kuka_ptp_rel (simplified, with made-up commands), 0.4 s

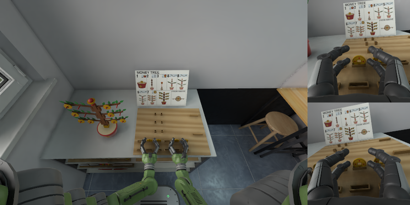R joints -21 -18 -9 74 17 49 63, 428 -160 56, 100 1 -8, 0 -99 -13, 45, tips 18 -30 146, 18 31 147, -18 31 147, -18 -30 147. L joints -61 -7 -2 60 53 77 14, 428 27 55, 100 1 -8, 0 -99 -10, 45, tips 18 31 147, 18 -30 147, -18 -30 147, -18 31 147. Torso joints 812. Base. Head 0 52. Camera 107 -1 891, 61 0 -79, 0 -100 0

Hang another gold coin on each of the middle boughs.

R: PTP_REL {A1 1.78, A2 2.11, A3 -0.18, A4 -2.50, A5 -2.50, A6 -0.40, A7 2.22}
L: PTP_REL {A1 2.35, A2 2.30, A3 -0.84, A4 -2.94, A5 -1.87, A6 -1.63, A7 2.68}
L: GRIP(45.6)
